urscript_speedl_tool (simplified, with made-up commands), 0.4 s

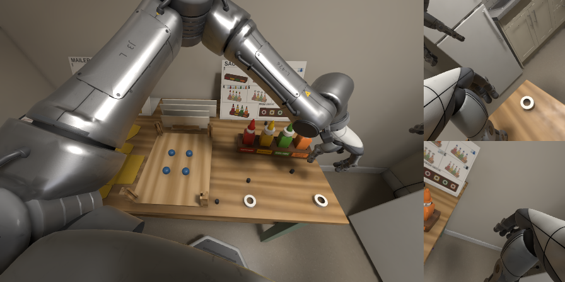R 572 283 234, 0 100 0, 33 0 94, 104, tips 9 -10 133, 25 112 135, 6 113 135, -11 113 131. L 350 375 238, -2 100 0, -96 -2 26, 60, tips 12 -13 134, 25 -89 135, 6 -89 135, -11 -44 72. Base. Camera 530, 0 75 66, 100 0 0

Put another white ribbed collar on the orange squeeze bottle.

right: speedl(in_tool([0.000, 0.000, 0.000, 0.00, 0.00, 0.00]), a=5)
right: rq_move(0)
right: set_thumb([0.000, 0.000, 0.000])
right: set_index([0.000, 0.000, 0.000])
right: set_middle([0.000, 0.000, 0.000])
right: set_ring([0.000, 0.000, 0.000])
left: speedl(in_tool([0.091, -0.088, 0.110, 0.02, 0.01, -0.67]), a=5)
left: rq_move(108)
left: set_thumb([0.000, 0.000, 0.000])
left: set_index([0.000, 0.000, 0.000])
left: set_middle([0.000, 0.000, 0.000])
left: set_ring([0.000, 0.000, 0.000])
set_base([0.000, 0.000, 0.000])
